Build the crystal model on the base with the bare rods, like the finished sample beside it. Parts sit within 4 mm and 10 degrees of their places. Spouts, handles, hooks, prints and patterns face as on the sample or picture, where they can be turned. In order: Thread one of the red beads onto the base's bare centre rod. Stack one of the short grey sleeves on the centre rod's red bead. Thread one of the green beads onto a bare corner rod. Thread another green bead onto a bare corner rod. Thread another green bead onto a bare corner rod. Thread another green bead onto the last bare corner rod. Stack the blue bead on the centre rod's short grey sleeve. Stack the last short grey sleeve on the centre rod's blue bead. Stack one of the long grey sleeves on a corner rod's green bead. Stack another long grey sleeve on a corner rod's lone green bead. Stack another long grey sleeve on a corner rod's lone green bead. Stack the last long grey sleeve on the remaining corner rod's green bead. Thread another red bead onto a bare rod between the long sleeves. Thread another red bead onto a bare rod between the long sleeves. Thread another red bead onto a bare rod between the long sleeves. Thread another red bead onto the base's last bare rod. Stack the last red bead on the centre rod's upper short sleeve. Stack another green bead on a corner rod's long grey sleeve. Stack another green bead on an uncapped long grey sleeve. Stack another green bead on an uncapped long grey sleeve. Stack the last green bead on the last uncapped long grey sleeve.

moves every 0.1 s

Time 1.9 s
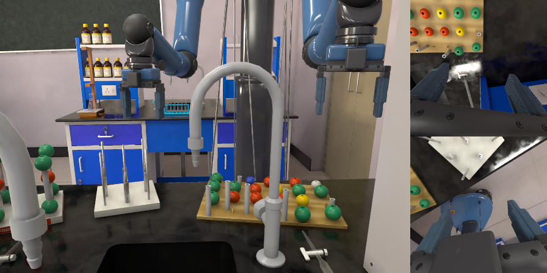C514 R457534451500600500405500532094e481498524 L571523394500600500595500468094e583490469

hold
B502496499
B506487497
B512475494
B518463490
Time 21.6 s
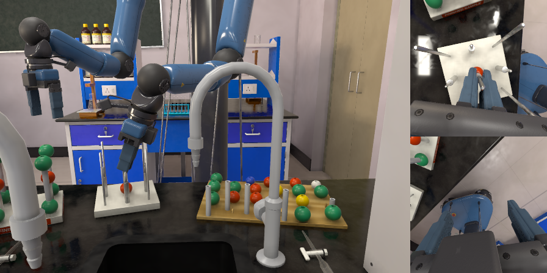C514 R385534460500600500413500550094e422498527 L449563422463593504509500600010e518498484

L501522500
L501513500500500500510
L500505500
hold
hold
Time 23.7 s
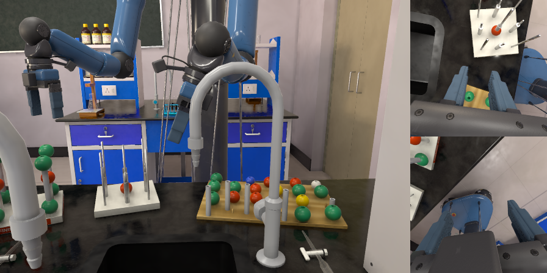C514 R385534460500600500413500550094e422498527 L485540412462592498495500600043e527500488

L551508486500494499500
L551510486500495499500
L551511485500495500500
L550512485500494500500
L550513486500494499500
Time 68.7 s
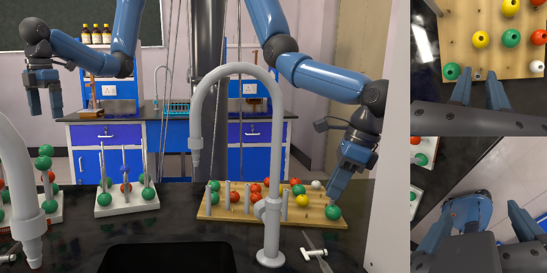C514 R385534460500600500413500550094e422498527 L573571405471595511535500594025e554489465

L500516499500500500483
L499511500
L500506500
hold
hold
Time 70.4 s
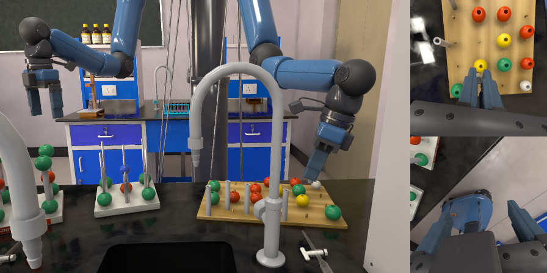C514 R385534460500600500413500550094e422498527 L557560407472595510535500594011e545496475

L451482507
L451484507
L451485507
L450486507
L450487507
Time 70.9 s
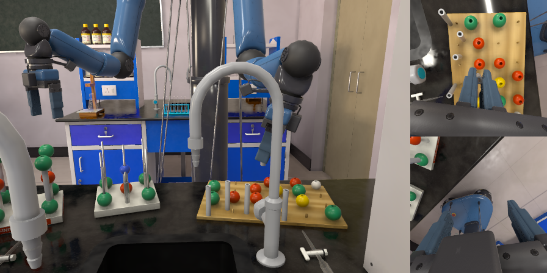C514 R385534460500600500413500550094e422498527 L533552410472595510535500594011e536499484

L450488507
L450489507
L450489507
L450490507
L450491507
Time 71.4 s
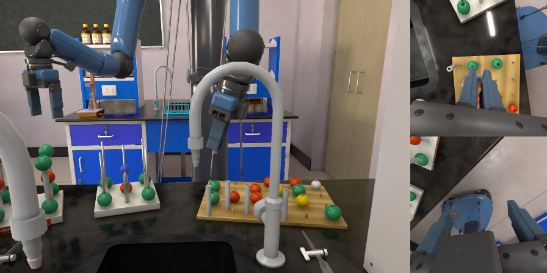C514 R385534460500600500413500550094e422498527 L503545415472595511535500594011e530500487

L450491507
L450491507
L450492506
L450492506
L449493507
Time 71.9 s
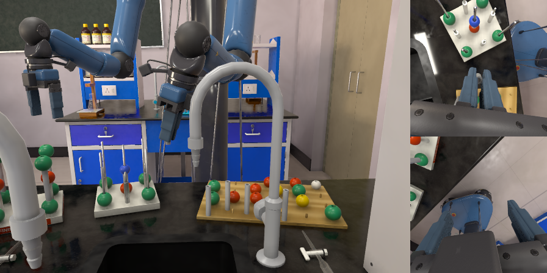C514 R385534460500600500413500550094e422498527 L478541418471595511535500594011e523499484

L450494507
L453496507
L458498506
L470500504
L483502502
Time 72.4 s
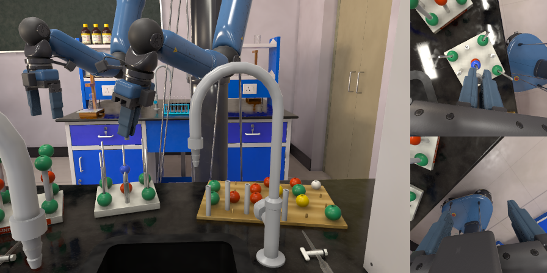C514 R385534460500600500413500550094e422498527 L451539422471595511535500594011e514496480

L493502501
hold
hold
hold
L500504500
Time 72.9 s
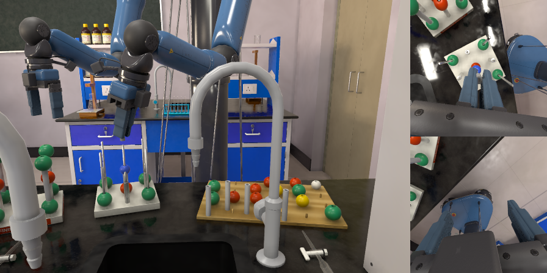C514 R385534460500600500413500550094e422498527 L449540422471595511535500594011e513496480

L500508500
L500509500
L501509500
L501512500
L500516500
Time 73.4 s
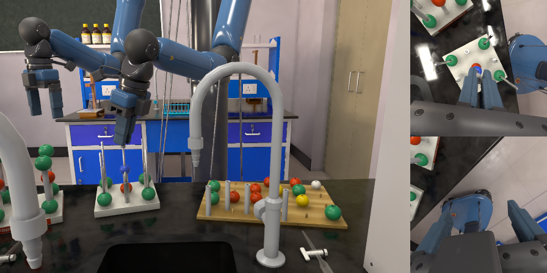C514 R385534460500600500413500550094e422498527 L449545422471595511535500594011e514496480

L500521500
L500524500
L500519500
L500511500500500500510
L501505500500500500509
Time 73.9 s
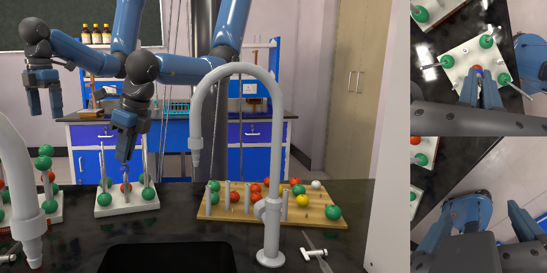C514 R385534460500600500413500550094e422498527 L449555422471595511535500594011e514496480

hold
hold
hold
hold
hold
hold
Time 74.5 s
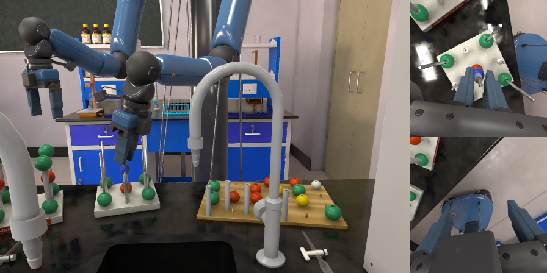C514 R385534460500600500413500550094e422498527 L449556422471595511535500594020e514496480

L500492500
L500483500
L504474498500499500500
L510468496500497500500
L520473491500494501500
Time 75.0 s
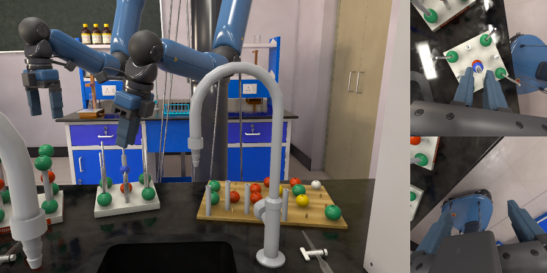C514 R385534460500600500413500550094e422498527 L452543421470595510532500595020e515496480

L530483486500491501506
L539496482501489501500
L545506479501487502500
L547514478500486502500
L547519479500486501500
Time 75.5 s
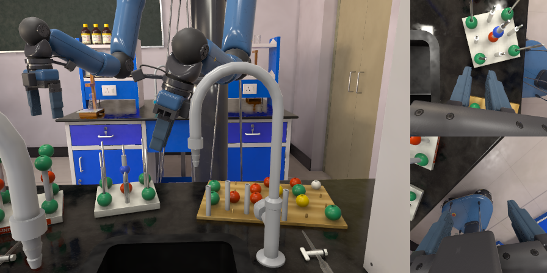C514 R385534460500600500413500550094e422498527 L476545410466594503509500600026e523498482

L545523479500487501500
L544524479500487502500
L541524481500488501500
L536522484499489501500
L525516488499492500500
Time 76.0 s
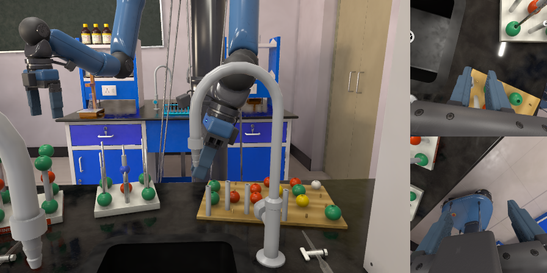C514 R385534460500600500413500550094e422498527 L497558400463593495486500599026e529499482

L515510493500495500500
L507504497
hold
hold
hold
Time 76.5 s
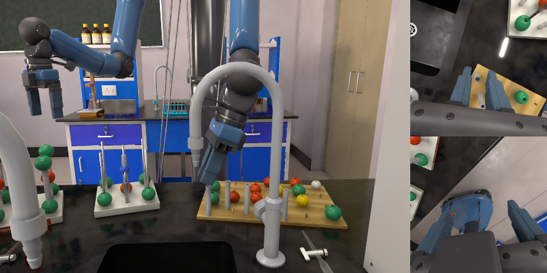C514 R385534460500600500413500550094e422498527 L500559398463593494483500599026e530498481

hold
L501509500
L501518500
L501521501
L500520500500500500482
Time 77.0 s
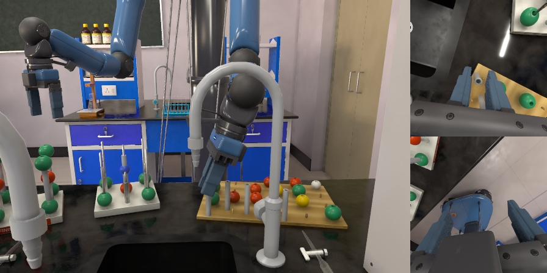C514 R385534460500600500413500550094e422498527 L500567398463593494483500599026e530498481

L500514500
L500506500
hold
hold
L500500500
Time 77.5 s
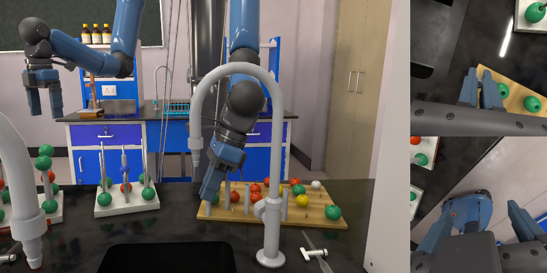C514 R385534460500600500413500550094e422498527 L500570398463593494483500599011e530498480

hold
L500500500500500500497
L500500501500500500497
L500500501500500500497
L500500500500500500497
L500500500500500500497
L500499500500500500497
L500493500500500500497
L499485501499500500497
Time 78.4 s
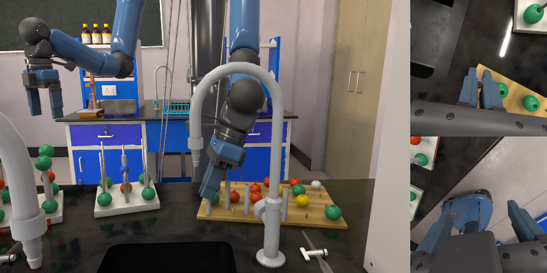C514 R385534460500600500413500550094e422498527 L500568398463593494483500599010e530498480

L494472503499500500497
L487462505500500500497
L478458509501500500497
L471458512501500500497
L467460514500500500497
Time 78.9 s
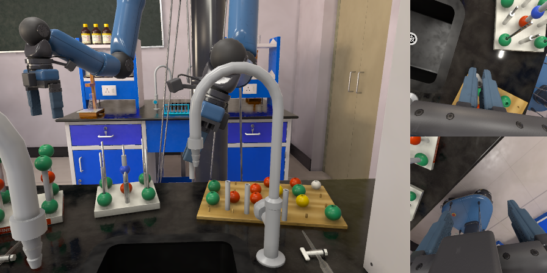C514 R385534460500600500413500550094e422498527 L490547403463593493483500599010e528499484

L464463515500500500497
L462465515500500500497
L462466515500500501497
L464471515501501501497
L468477513501501500497
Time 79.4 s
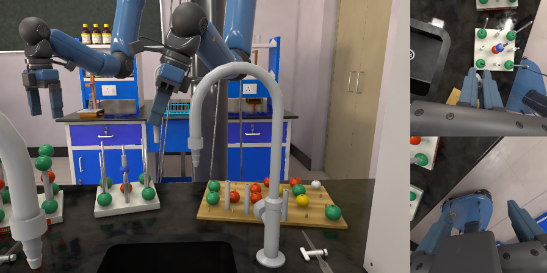C514 R385534460500600500413500550094e422498527 L469529411464593494483500599010e523499484

L477487509500500500497
L487496506500500501497
L494500503500500501497
L499500500500500500497
L501500500500500500497
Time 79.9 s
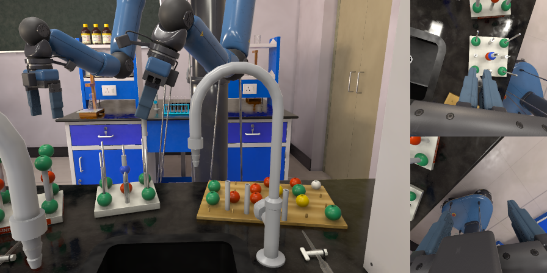C514 R385534460500600500413500550094e422498527 L464527413463593493483500599010e521498484

L500500500500500501497
L500500500500500500497
L500501500500500500497
L500506500500500500497
L501513500500500500497
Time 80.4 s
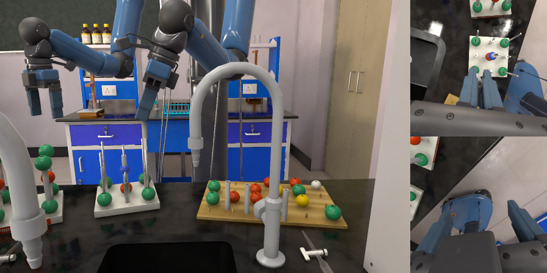C514 R385534460500600500413500550094e422498527 L464529413463593493483500599010e521499484

L501516500500500500497
L500516500500500500497
L500514500500500500497
L500511500500500500497
L500515500500500500497
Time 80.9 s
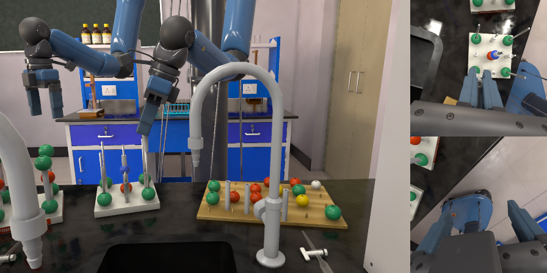C514 R385534460500600500413500550094e422498527 L464537413463593494483500599010e522499486

L500521500
L500530500
L500536500
L500536500
L500532500
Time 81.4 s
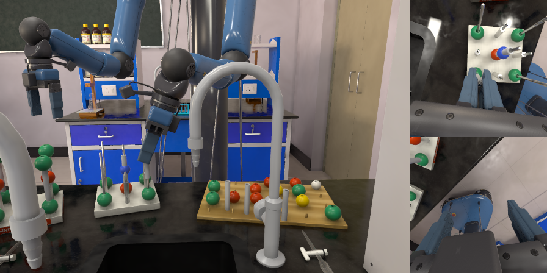C514 R385534460500600500413500550094e422498527 L464553413463593494483500599010e523499487

L501522500
L501512500500500500510
L500505500500500500509
hold
hold
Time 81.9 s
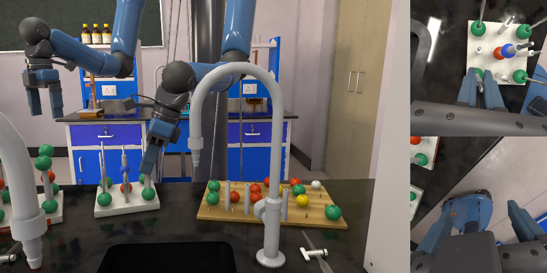C514 R385534460500600500413500550094e422498527 L464560413463593494483500599019e523499487

hold
hold
hold
hold
L500492500
L500483500
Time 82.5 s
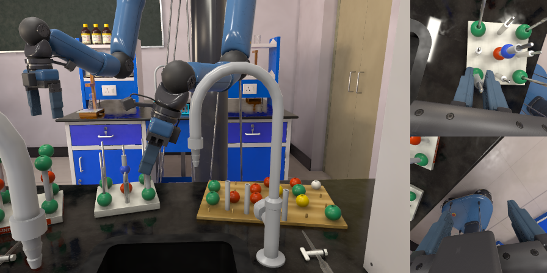C514 R385534460500600500413500550094e422498527 L464558413463593494483500599019e523499487

L501470500
L503461500
L508464499
L515474498500500500506
L526490496
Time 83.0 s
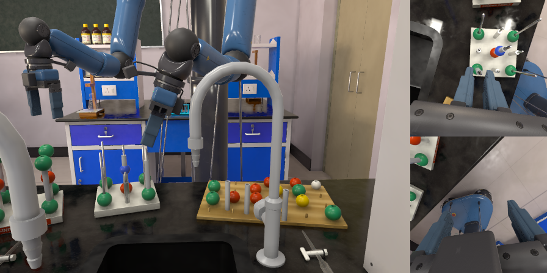C514 R385534460500600500413500550094e422498527 L468541412463593493483500599019e524500487

L537504494
L544515492
L547522491
L548525492
L547525492
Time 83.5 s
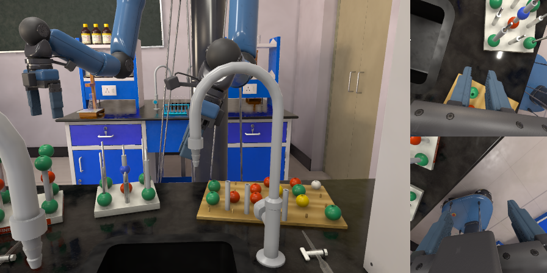C514 R385534460500600500413500550094e422498527 L491549408462592494483500599025e530500490

L545523492
L542520493
L532514495
L519508496
L509503498
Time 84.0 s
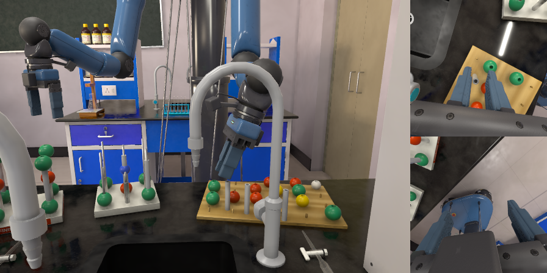C514 R385534460500600500413500550094e422498527 L511559405462592494483500599025e533500489

hold
hold
hold
hold
L500509500
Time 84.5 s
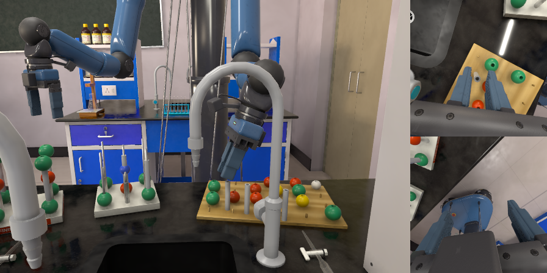C514 R385534460500600500413500550094e422498527 L511559405463593494483500599025e533500488

L500519500
L500522500
L500520500500500500483
L500514501
L500507501
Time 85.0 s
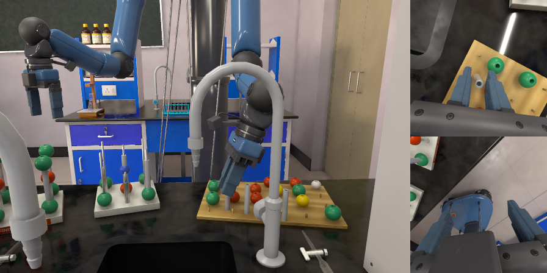C514 R385534460500600500413500550094e422498527 L511569405463593494483500599025e533500487

hold
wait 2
L500500500500500500496
hold
hold
L501493500
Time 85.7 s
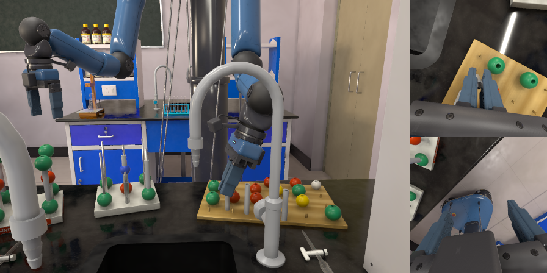C514 R385534460500600500413500550094e422498527 L511570405463593494483500599011e533500487

L500485501
L496473503
L491463506
L482459510
L474460515
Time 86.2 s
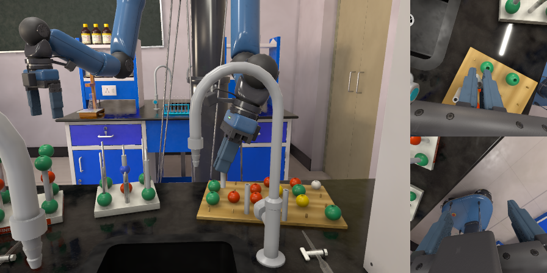C514 R385534460500600500413500550094e422498527 L507554407463593493483501599011e532501491

L468464519
L464468521
L462472523
L461475523
L459478524
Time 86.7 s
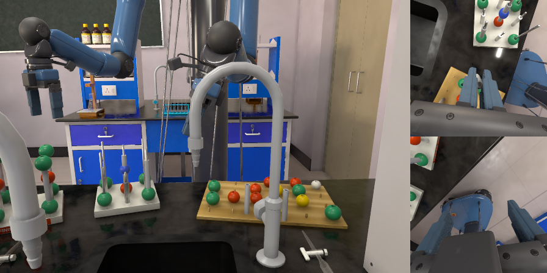C514 R385534460500600500413500550094e422498527 L488537419463593493483501599011e530501498

L458480525
L458482525
L458485525
L459488524
L463492522
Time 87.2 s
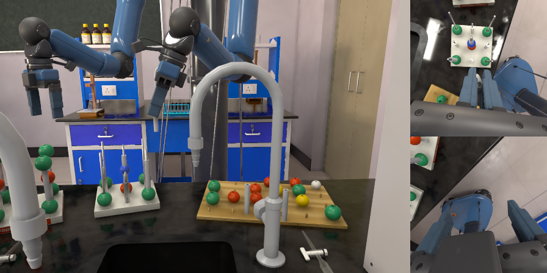C514 R385534460500600500413500550094e422498527 L465528433463593493483500599011e528501499

L473495516
L483498510
L492500504
L498500501
hold
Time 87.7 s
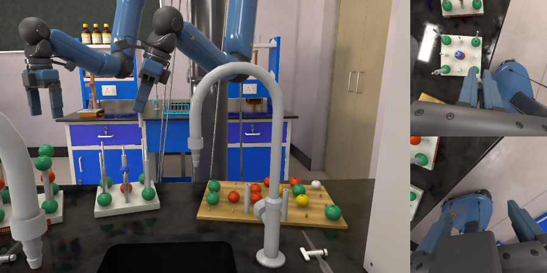C514 R385534460500600500413500550094e422498527 L456527437463593494483500599011e526501498

hold
L501506500
L501513500
L501516500
L501517500
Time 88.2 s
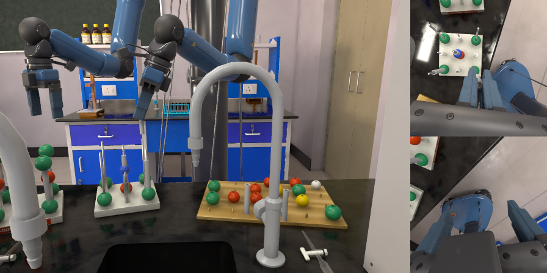C514 R385534460500600500413500550094e422498527 L457532437463593494483500599011e528501499

L501514500
L500511500
L500514500
L501522500
L501530500
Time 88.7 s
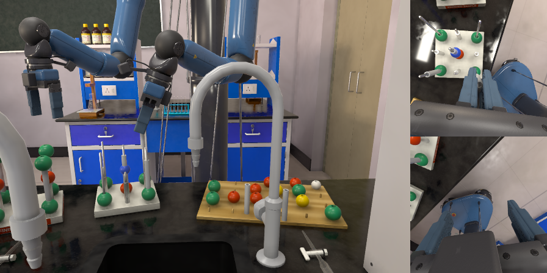C514 R385534460500600500413500550094e422498527 L457541437463593494483500599011e529502501

L501536500
L500536500
L501532500
L501522500
L501513500500500499510
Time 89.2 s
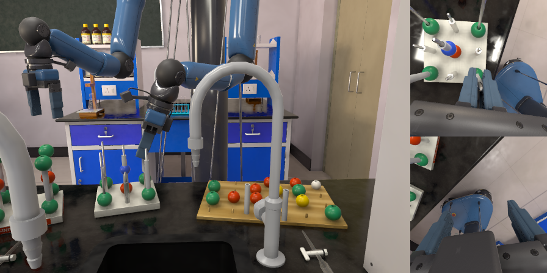C514 R385534460500600500413500550094e422498527 L457558437463593494483500599011e530502502

L500506500500500500509
hold
hold
hold
L500499500
hold
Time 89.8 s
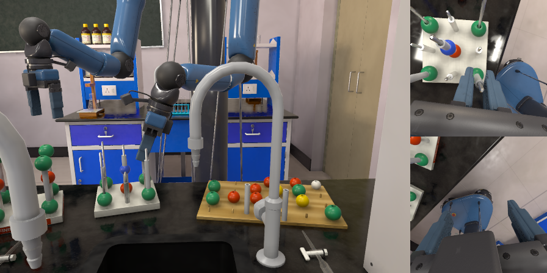C514 R385534460500600500413500550094e422498527 L457559437463593494483500599020e530502502

hold
L500493500
L500484500
L501471500
L501462500
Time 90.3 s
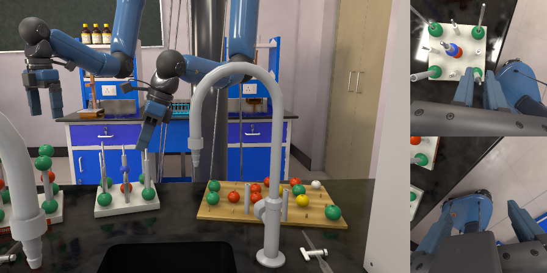C514 R385534460500600500413500550094e422498527 L457550437463593494483500599020e530502502

L505464497
L512473493
L523487488
L532498483500500500506
L540507479
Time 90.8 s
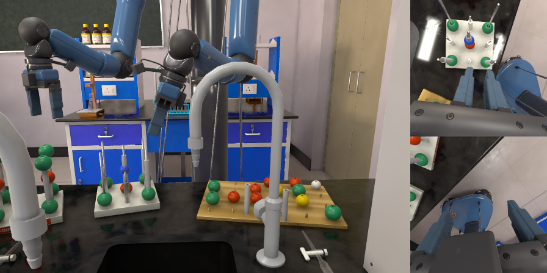C514 R385534460500600500413500550094e422498527 L469541431463593493483500599020e531502502

L545512477
L546514476
L546514476500500499500
L546514476
L545514476
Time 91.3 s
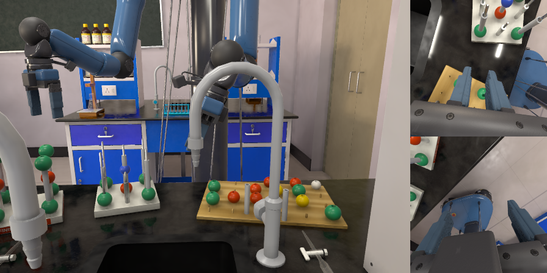C514 R385534460500600500413500550094e422498527 L494549418463593494484500599026e531502500

L546513475
L547512475
L547511475
L546510475
L546510475
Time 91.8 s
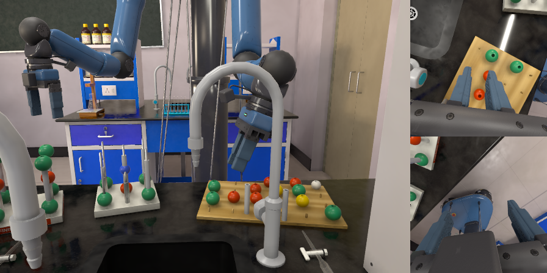C514 R385534460500600500413500550094e422498527 L520555404463593494484500599026e534500489

L547509475
L545508477
L540507479
L529504484
L517502491
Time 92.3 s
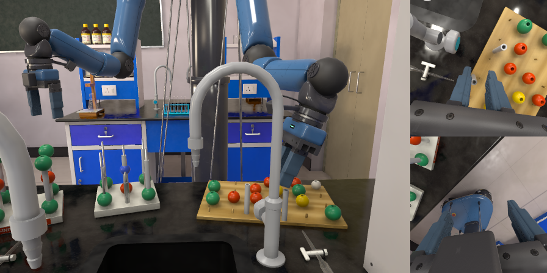C514 R385534460500600500413500550094e422498527 L540559393463593494483500599026e541496474

L508501496
hold
hold
hold
L500509501
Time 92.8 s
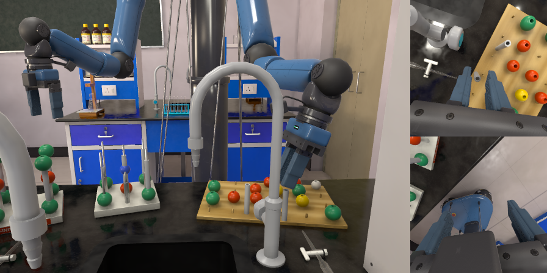C514 R385534460500600500413500550094e422498527 L541559393463593494483500599026e542495473

L500519501
L500522501
L500520500500500500482
L500514500
L500506500
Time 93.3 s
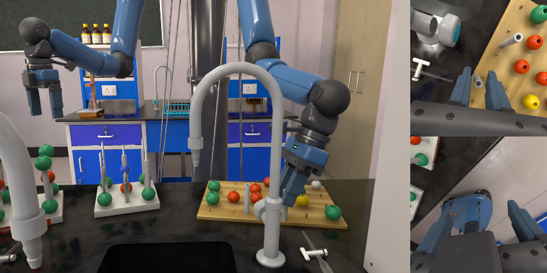C514 R385534460500600500413500550094e422498527 L541569393463593494483500599026e542495471

L500501500
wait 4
L500500500500500500496
L500500500500500500504
hold
hold
L500493500
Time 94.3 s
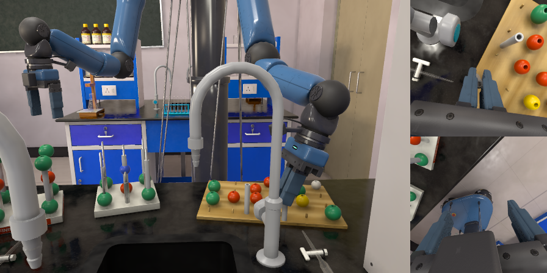C514 R385534460500600500413500550094e422498527 L541570393463593494483500599011e542494471

L499485500
L494473501
L488464502
L477462504
L466463505
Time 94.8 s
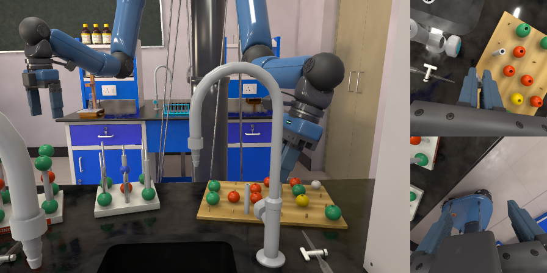C514 R385534460500600500413500550094e422498527 L536554394464593493483500599011e539496475

L458468506
L454472506
L453476506
L452479506
L451482506
